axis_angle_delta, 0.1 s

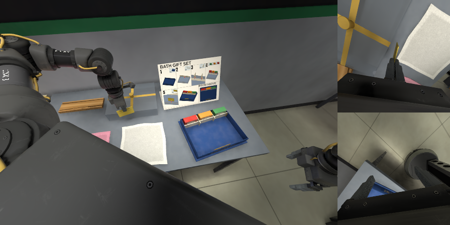R 401 -374 166, 0 0 -100, -100 0 0, 110. L 384 434 140, 1 1 -100, -66 -75 -1, 1. Base. Head 25 54. Camera 116 31 679, 53 25 -81, 42 -91 0

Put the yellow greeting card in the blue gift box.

right position: 0.0 0.0 0.0
left position: -0.4 -6.0 0.0; rotation: -0.27 0.12 0.96 2.4; gripper: 0.0
base: 0.0 0.0 0.0
